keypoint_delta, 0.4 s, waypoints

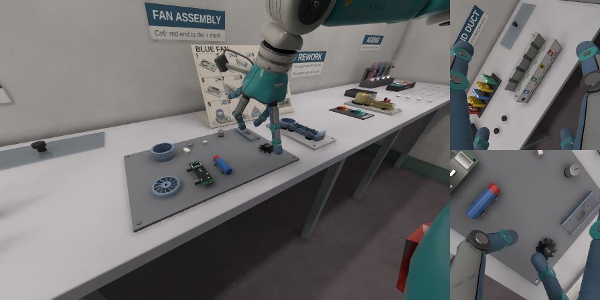R 57 143 349, -18 94 30, 87 0 50, 25, tips 0 -19 124, 95 0 110, 0 19 123, -93 0 111. L -411 -122 -169, -14 62 77, 98 -1 19, 126, tips 0 73 123, 73 0 123, 0 -73 123, -73 0 123. Base. Head -38 32. Camera 247, 0 52 85, 100 0 0

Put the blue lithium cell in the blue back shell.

R416549508540516424548515428t500500500i501500499m500501500r499500498 L499501501 B500500500 E502500
